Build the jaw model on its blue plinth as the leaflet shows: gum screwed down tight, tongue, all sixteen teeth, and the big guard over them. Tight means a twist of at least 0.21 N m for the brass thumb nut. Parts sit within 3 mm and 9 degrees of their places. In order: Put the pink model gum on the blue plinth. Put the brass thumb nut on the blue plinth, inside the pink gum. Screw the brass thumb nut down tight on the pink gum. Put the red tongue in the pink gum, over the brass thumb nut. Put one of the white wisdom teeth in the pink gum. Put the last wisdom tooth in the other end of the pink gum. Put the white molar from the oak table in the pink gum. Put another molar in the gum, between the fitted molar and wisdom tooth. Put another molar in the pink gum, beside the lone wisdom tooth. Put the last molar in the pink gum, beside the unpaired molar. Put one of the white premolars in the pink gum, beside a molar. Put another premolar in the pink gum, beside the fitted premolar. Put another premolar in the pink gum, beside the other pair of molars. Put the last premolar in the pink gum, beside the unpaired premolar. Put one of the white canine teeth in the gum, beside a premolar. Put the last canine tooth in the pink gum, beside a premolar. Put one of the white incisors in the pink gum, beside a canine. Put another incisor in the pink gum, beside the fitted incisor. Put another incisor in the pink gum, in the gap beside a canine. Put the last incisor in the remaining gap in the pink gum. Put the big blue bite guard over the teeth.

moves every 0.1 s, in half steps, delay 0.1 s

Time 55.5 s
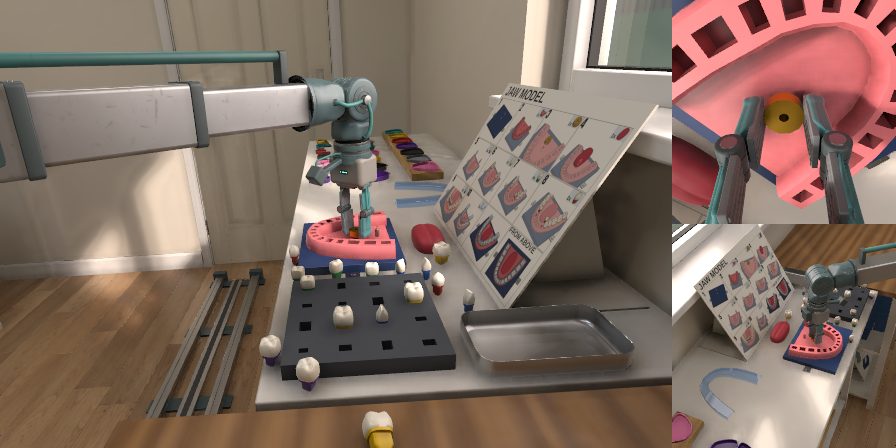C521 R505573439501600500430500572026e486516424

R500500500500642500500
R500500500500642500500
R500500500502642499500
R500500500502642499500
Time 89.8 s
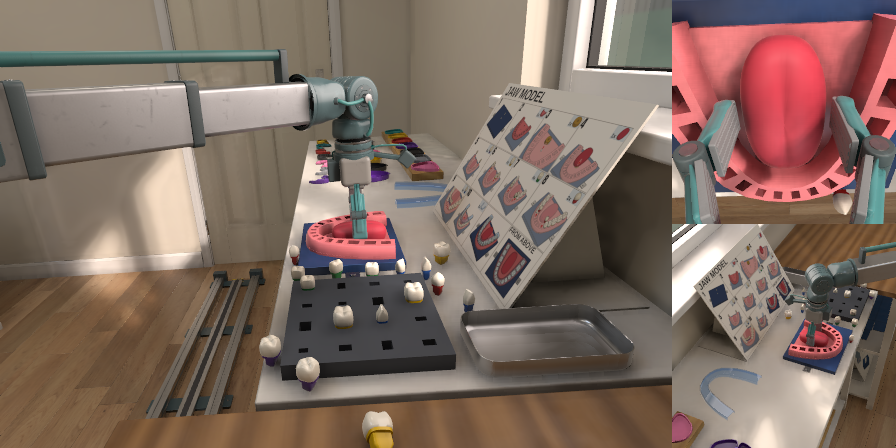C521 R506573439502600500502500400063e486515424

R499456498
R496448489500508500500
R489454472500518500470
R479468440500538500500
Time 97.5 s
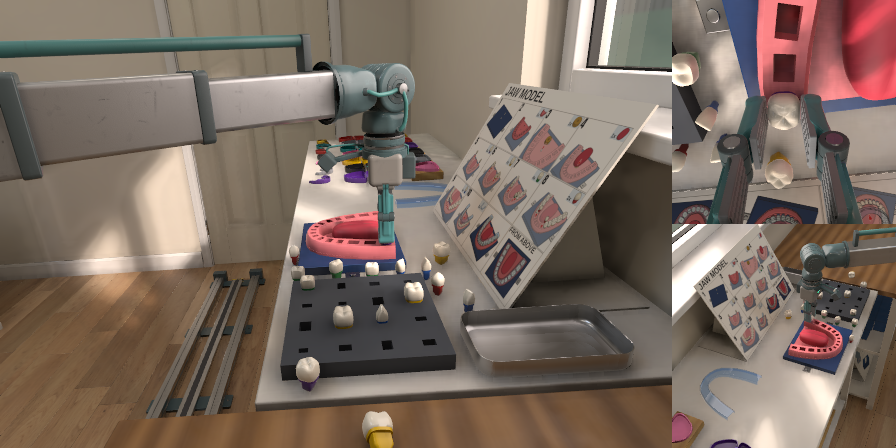C521 R517569421500600500508500600028e496511408

hold
R499494498
R499480496
R493466485500494500500
R483466459500482500500
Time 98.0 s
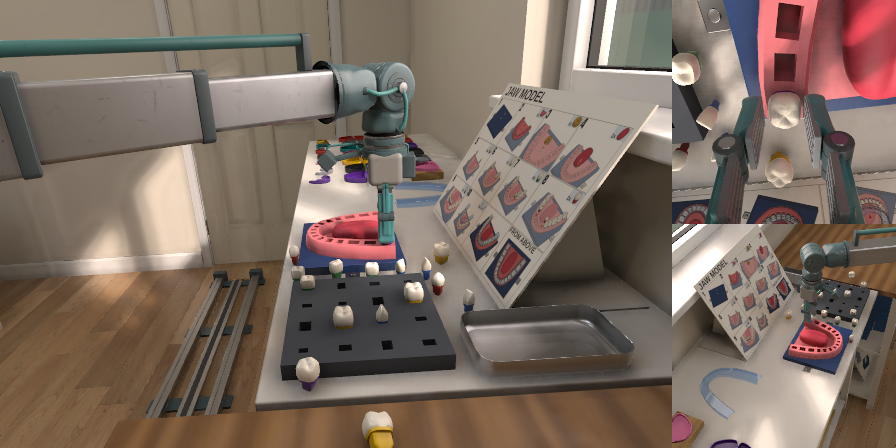C521 R517568421500600500508500600028e496510407

R471476428500466500504
R458484394500450500500
R448488372500440500500
R444492358500436500500
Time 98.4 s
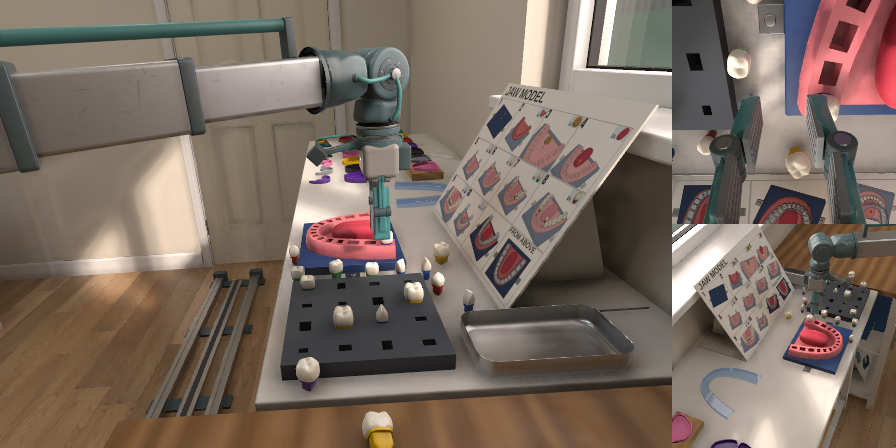C521 R514563413500600500495500600031e492506398

R443496354500434500500
R443500354498432501500
R443504354498432501500
R441506355498432501500
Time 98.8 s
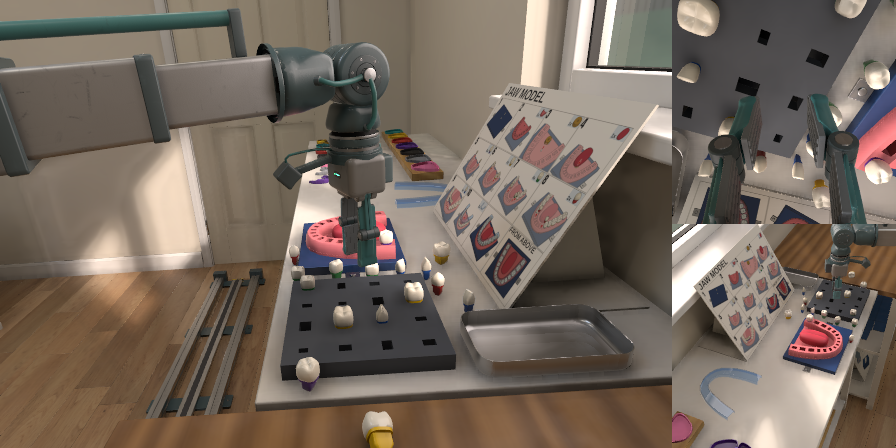C521 R503562386500600500454499589032e481506375

R442510357500434500500
R445514362500436500500
R450520375499442498500
R463524403497454499500
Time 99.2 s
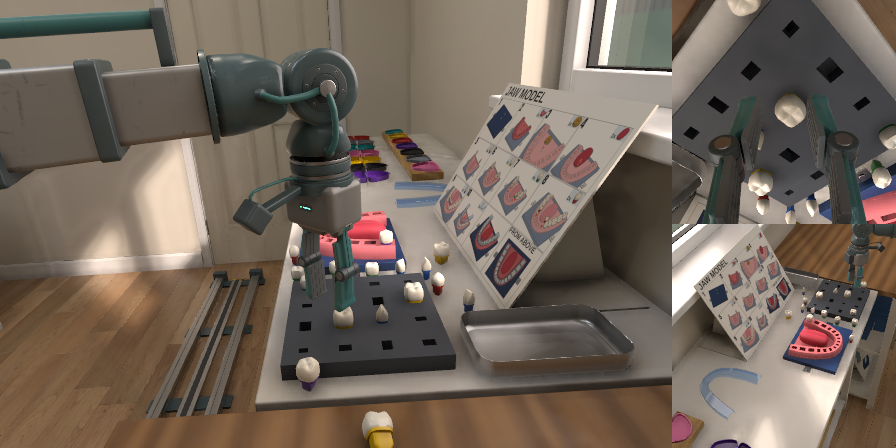C521 R493563361500600501423499564032e470507353

R473526435497468499500
R487518466
hold
hold
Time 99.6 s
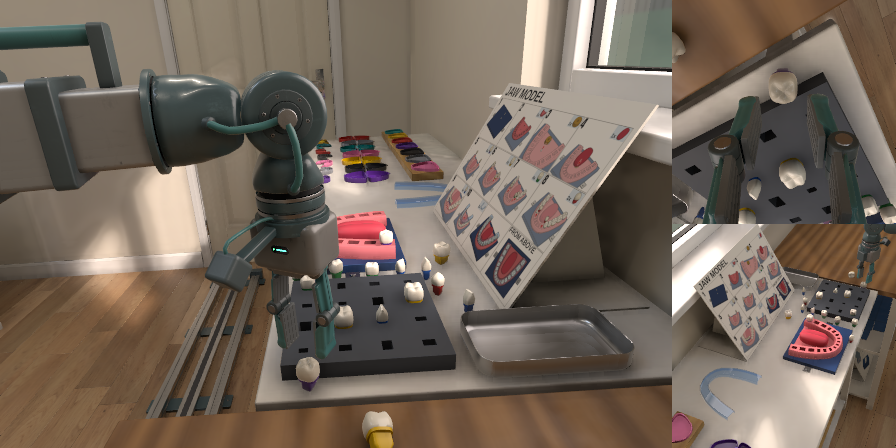C521 R488567347500600500411500545032e463510342

hold
R500512500501502502500
R500526500501504502500
R502534499
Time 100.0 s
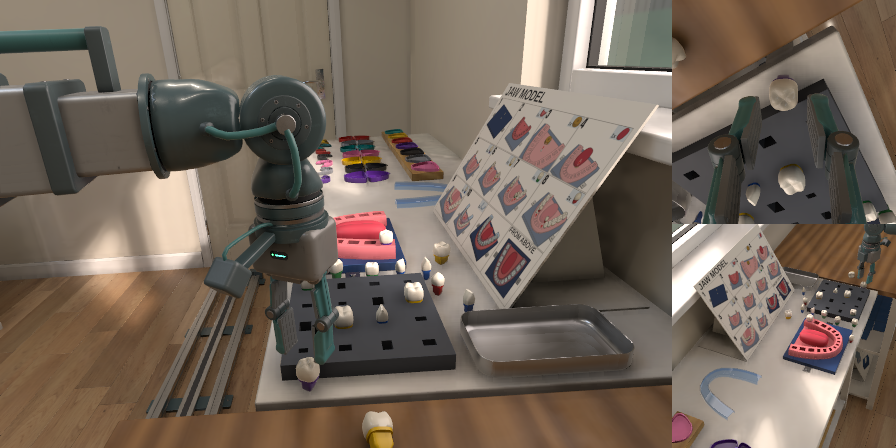C521 R488569347500600500411500545032e463511342

R503534501
R500524500
hold
hold
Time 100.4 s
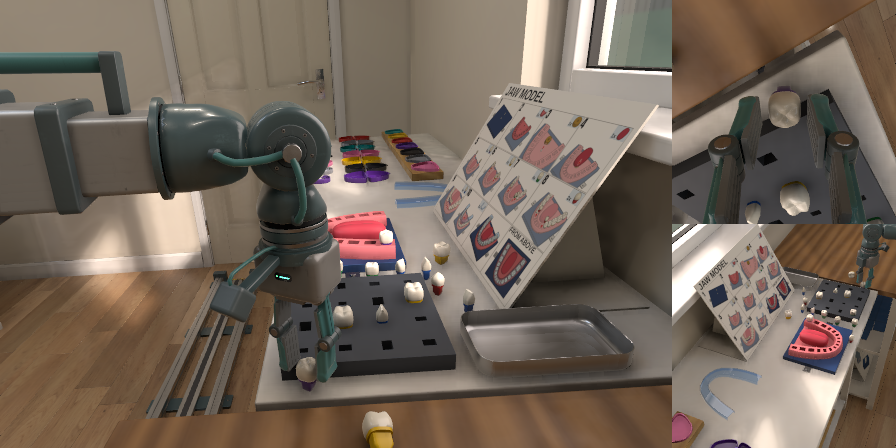C521 R488574347499600500411499546032e464515341

hold
R500500500500500500468
hold
hold
hold
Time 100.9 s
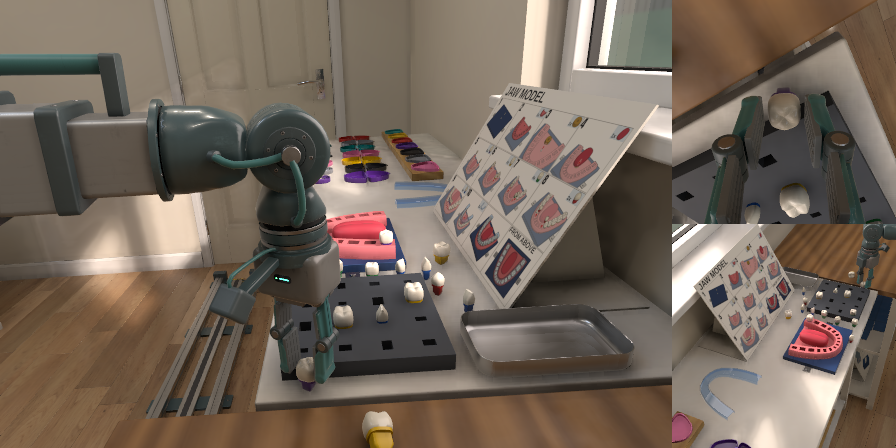C521 R488574347499600500411499546024e464516341

hold
hold
hold
hold
R501476502
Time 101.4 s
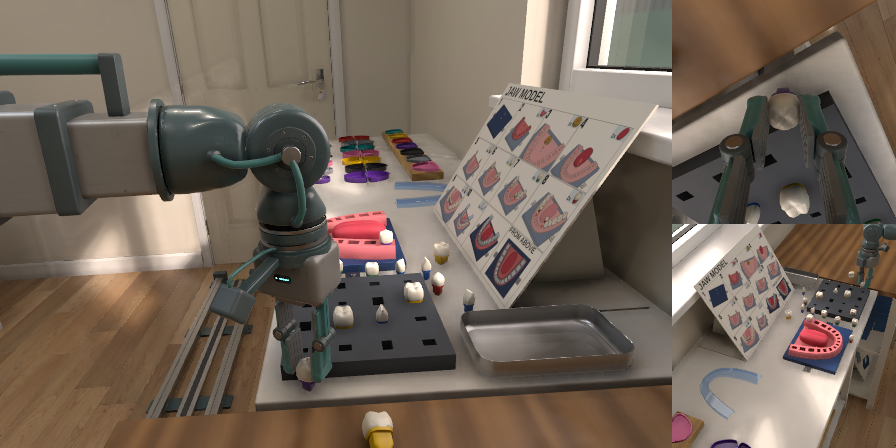C521 R488574347499600500411499546021e464516341

R502450506500502500500
R507432529500508500500
R514430558500514500500
R526440595500524500500
